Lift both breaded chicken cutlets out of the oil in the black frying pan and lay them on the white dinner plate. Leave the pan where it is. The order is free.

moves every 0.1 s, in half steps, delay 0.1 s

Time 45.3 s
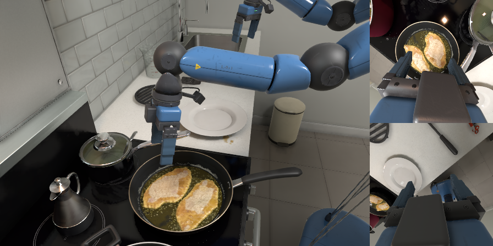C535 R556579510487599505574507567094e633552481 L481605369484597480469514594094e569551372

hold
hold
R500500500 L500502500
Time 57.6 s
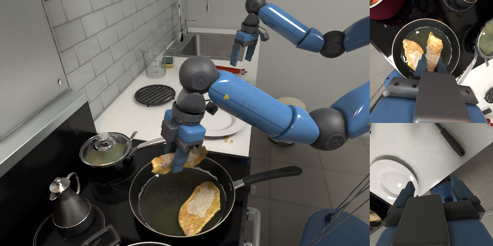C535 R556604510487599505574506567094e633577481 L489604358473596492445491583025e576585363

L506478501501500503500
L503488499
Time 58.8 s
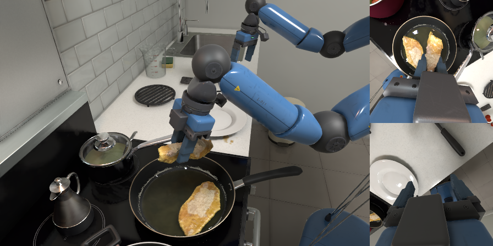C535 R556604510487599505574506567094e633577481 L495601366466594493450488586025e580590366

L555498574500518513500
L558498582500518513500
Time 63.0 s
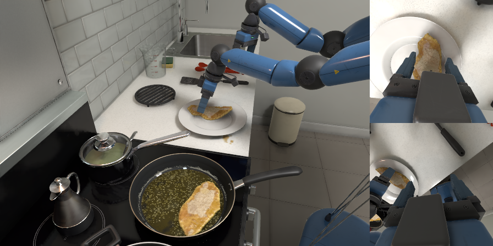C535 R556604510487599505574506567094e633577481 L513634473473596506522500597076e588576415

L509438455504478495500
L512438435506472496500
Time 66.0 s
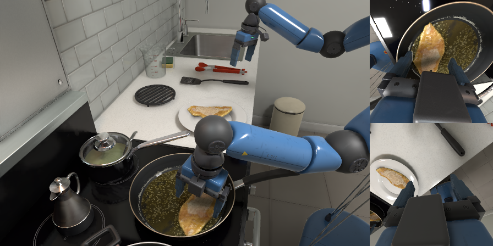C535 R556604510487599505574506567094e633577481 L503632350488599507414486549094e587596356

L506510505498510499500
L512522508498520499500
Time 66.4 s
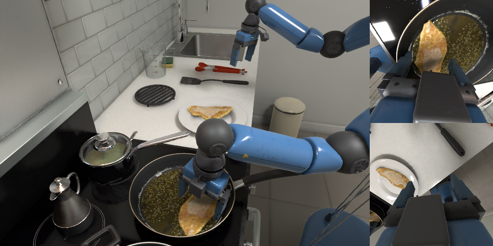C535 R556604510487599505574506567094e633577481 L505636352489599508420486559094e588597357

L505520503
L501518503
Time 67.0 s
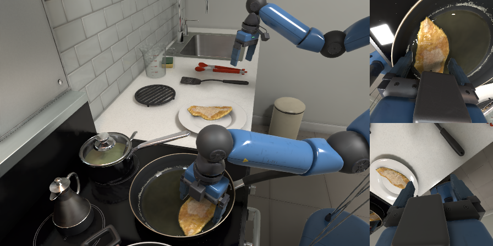C535 R556604510487599505574506567094e633577481 L504640354490599508421487560094e588597358

L486512506492498489500
L494514504486500480500
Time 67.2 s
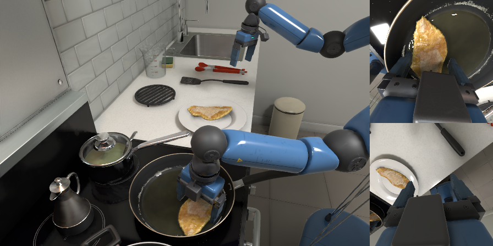C535 R556604510487599505574506567094e633577481 L502641354494600505421492560094e585595358

L501510503489500486500
hold
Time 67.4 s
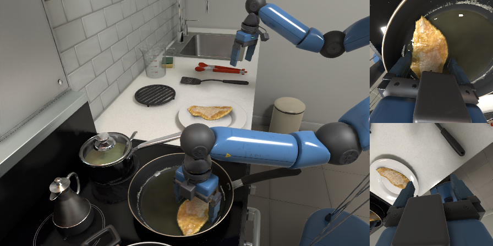C535 R556604510487599505574506567094e633577481 L502642354500600500420500560094e581591360

L500502500
hold
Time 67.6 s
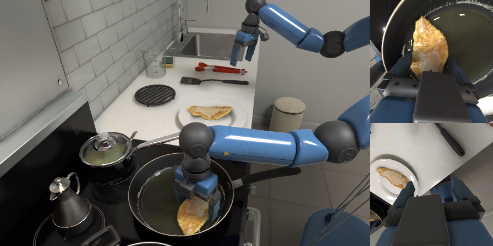C535 R556604510487599505574506567094e633577481 L502642354500600500420500560094e582592360

hold
L501502498500500500460
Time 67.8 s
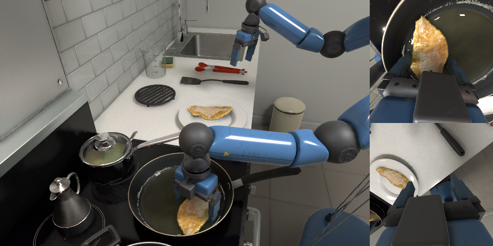C535 R556604510487599505574506567094e633577481 L502642354500600500420500560094e582592360

L501502498500500500460
L500502500500500500460
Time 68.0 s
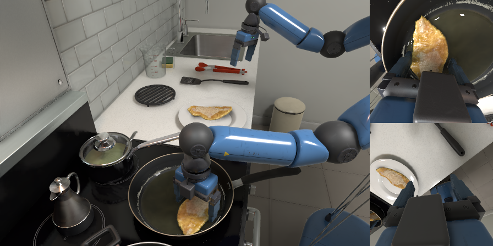C535 R556604510487599505574506567094e633577481 L502642354500600500420500560094e582592360

hold
hold
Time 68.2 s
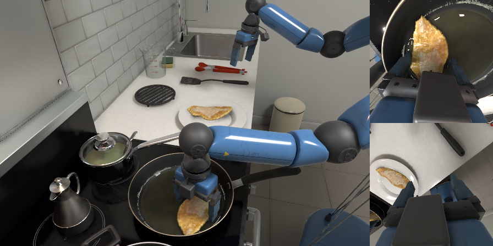C535 R556604510487599505574506567094e633577481 L502642354500600500420500560094e582592360

hold
L501502498500500500460
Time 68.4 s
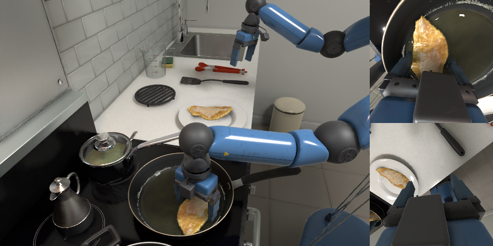C535 R556604510487599505574506567094e633577481 L502642354500600500420500560076e582592360

L500502500500500500490
L500502500500500500490
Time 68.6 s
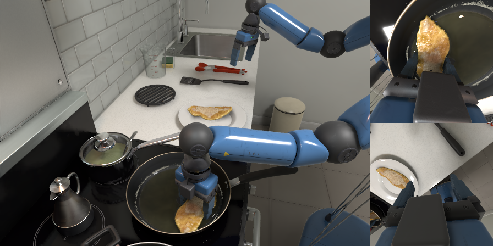C535 R556604510487599505574506567094e633577481 L502642354500600500420500560056e582592360

L500502500500500500490
L501502498500500500490
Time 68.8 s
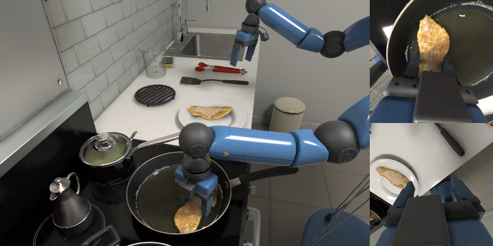C535 R556604510487599505574506567094e633577481 L502642354500600500420500560047e582592360

L501502498500500500490
L500502500500500500490
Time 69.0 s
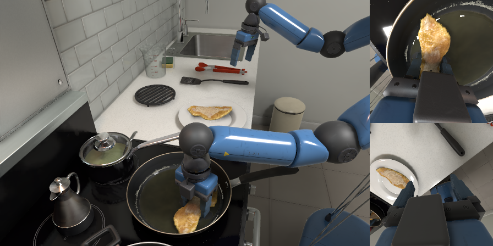C535 R556604510487599505574506567094e633577481 L502642354500600500420500560045e582592360

L500502500500500500490
hold
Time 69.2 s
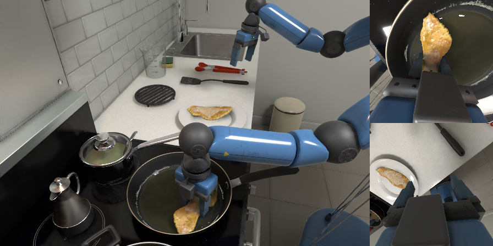C535 R556604510487599505574506567094e633577481 L502642354500600500420500560039e582592360

hold
hold
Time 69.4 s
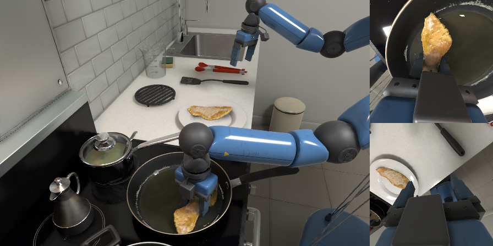C535 R556604510487599505574506567094e633577481 L502642354500600500420500560039e582592360

L501502498500500500495
hold
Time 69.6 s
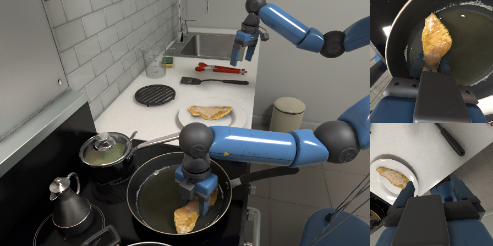C535 R556604510487599505574506567094e633577481 L502642354500600500420500560036e582592360

hold
L500488500500500500490
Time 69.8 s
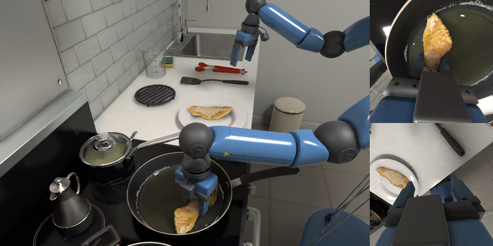C535 R556604510487599505574506567094e633577481 L502642354500600500420500560036e582592360

L501472503500500500490
L500462504499500502490
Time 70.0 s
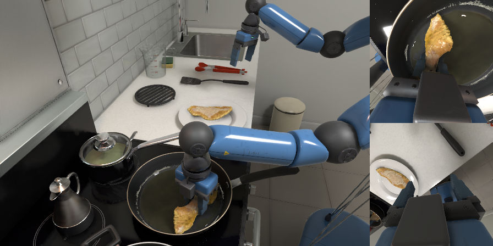C535 R556604510487599505574506567094e633577481 L502640354500600500420500560029e582592360

L502458505498500504490
L504450511501500507500
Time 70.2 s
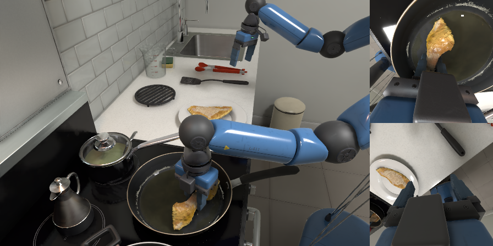C535 R556604510487599505574506567094e633577481 L502634355498600500420499560024e582592360

L502444514500500513500
L501442516498500521500
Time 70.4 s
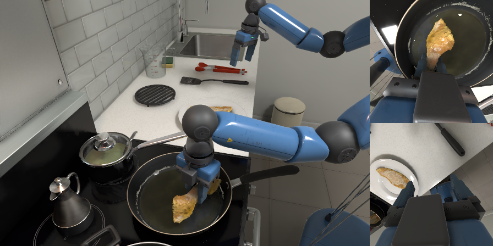C535 R556604510487599505574506567094e633577481 L502629357493600500420495560024e583593361

L500440518500500527508
L500440518501500525500
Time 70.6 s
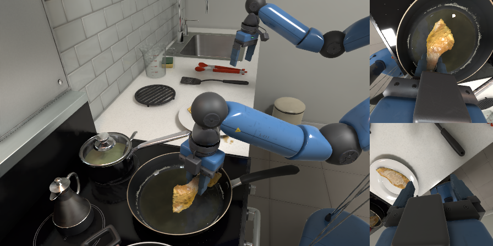C535 R556604510487599505574506567094e633577481 L502621359481598500422485560024e586596362

L501446516500500522500
L501462512500500518500
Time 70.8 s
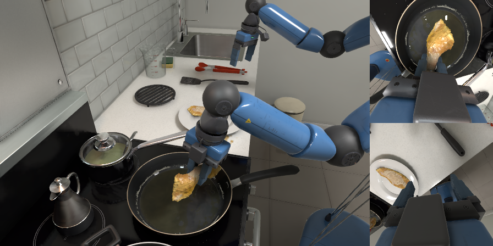C535 R556604510487599505574506567094e633577481 L503615361473596499423479560026e588597363

L500474509501500512500
L500486504499500506500
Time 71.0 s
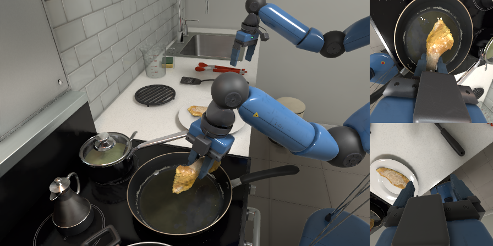C535 R556604510487599505574506567094e633577481 L503613362469595500424476560026e589598363

L500496500499500502500
hold
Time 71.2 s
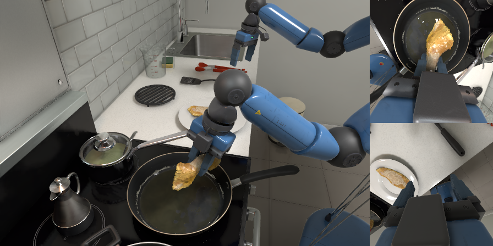C535 R556604510487599505574506567094e633577481 L503613362469595499424476560026e589598363

L500498500
hold
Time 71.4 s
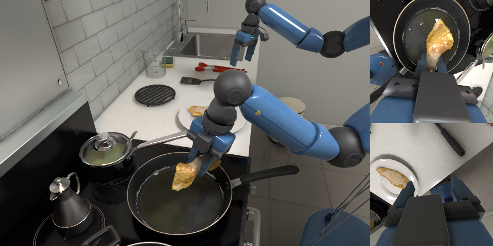C535 R556604510487599505574506567094e633577481 L502613362469595499424476560026e589598363

hold
hold
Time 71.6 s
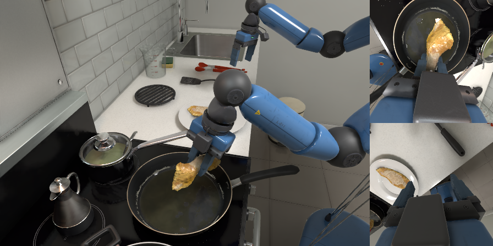C535 R556604510487599505574506567094e633577481 L502613362469595499424476560026e589598363

hold
hold
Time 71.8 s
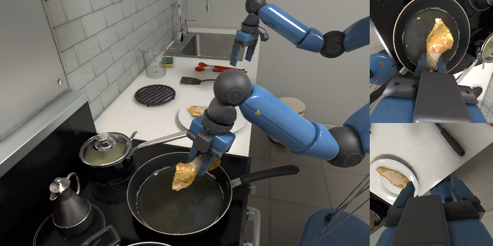C535 R556604510487599505574506567094e633577481 L502613362469595499424476560026e589598363

L511498514499504502500
L522498528500510504500
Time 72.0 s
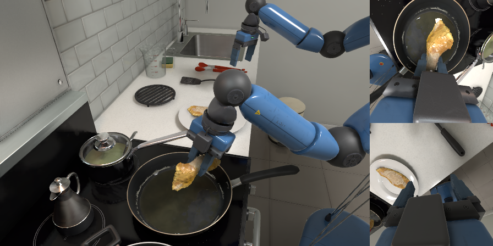C535 R556604510487599505574506567094e633577481 L503613363469595500425475561026e590599364

L534498548499516506500
L546500565498522508500
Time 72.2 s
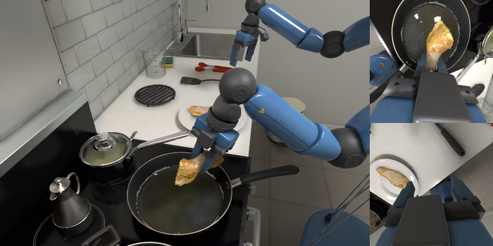C535 R556604510487599505574506567094e633577481 L508613370465594502431473567026e594602366

L556500576499524511500
L559498585499528511500
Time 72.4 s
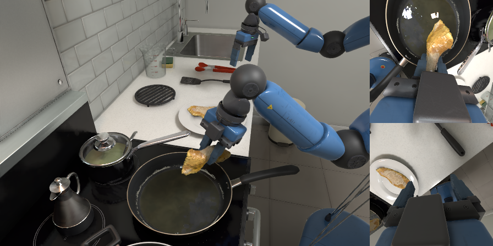C535 R556604510487599505574506567094e633577481 L514613379461592505439471574026e600605368

L559500589497530510500
L555502592498530508500
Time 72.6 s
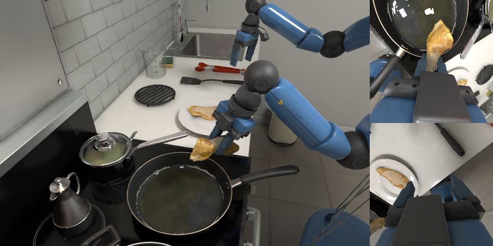C535 R556604510487599505574506567094e633577481 L519613386459591507447470579026e606608371

L545504595496530503500
L531508600495530497500
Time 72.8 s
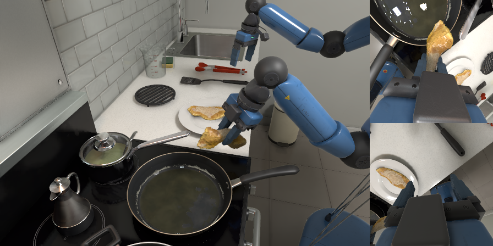C535 R556604510487599505574506567094e633577481 L525613397459590511457470585025e609610374

L517514602494530490500
L503516602492530485500
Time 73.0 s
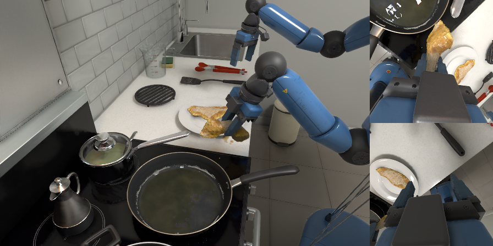C535 R556604510487599505574506567094e633577481 L527615408463592513466474591025e608609378

L495516602489528481500
L489516599487528480500
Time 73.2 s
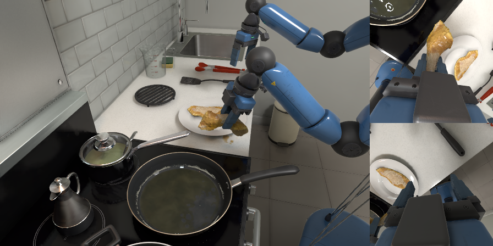C535 R556604510487599505574506567094e633577481 L526618423474596511477482596025e604605384

L487516598487528480500
L486518596487526480500
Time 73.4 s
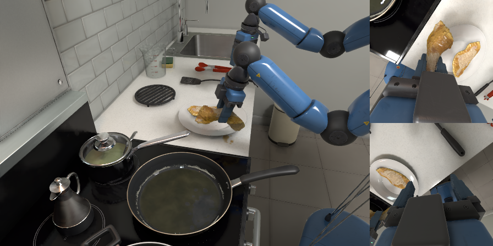C535 R556604510487599505574506567094e633577481 L524620434482598509487489598025e598600391

L486528582488522479500
L489538564490518480500
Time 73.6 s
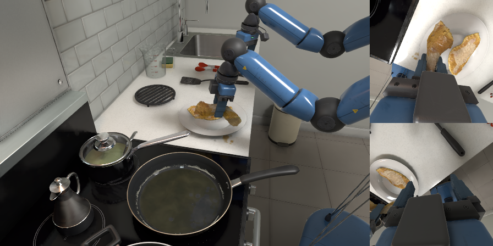C535 R556604510487599505574506567094e633577481 L523623441489599506492494599025e593593398

L491548536491510482500
L493554510493502488500
